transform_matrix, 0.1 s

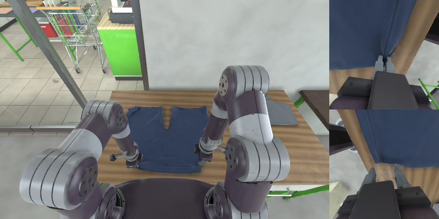R 290 -184 312, 0 0 -100, 100 -8 0, 52. L 286 158 230, 0 1 -100, -100 0 0, 11. Base. Head 0 52. Camera 17 0 1048, 62 0 -79, 0 -100 0
right matrix: 0.078 0.997 0.005 0.290 0.997 -0.078 0.002 -0.184 0.002 0.005 -1.000 0.312; gripper: 0.052
left matrix: 0.000 -1.000 0.003 0.286 -1.000 0.000 0.006 0.158 -0.006 -0.003 -1.000 0.230; gripper: 0.011
base: 0.000 0.000 0.000
head: -0.001 0.902

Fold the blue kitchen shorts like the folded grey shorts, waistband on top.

right matrix: 0.207 0.978 0.022 0.305 0.978 -0.207 0.009 -0.186 0.013 0.020 -1.000 0.329
left gripper: 0.006
